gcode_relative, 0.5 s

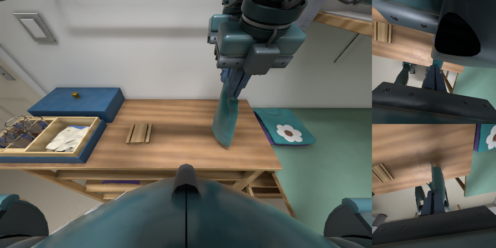R 415 -106 270, -21 0 -98, 0 -100 0, 4. L 349 -107 271, 21 -1 -98, 0 -100 0, 2. Base. Head 0 48. Camera 108 -1 428, 67 0 -74, 0 -100 0

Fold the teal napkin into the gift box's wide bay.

T1 G91 G1 X0.0 Y0.0 Z0.0 A0.0 B0.0 C0.0 S0.0
T2 G91 G1 X0.0 Y0.0 Z0.0 A0.0 B0.0 C0.0 S0.0
M100 (base) 0.0 29.9 0.0
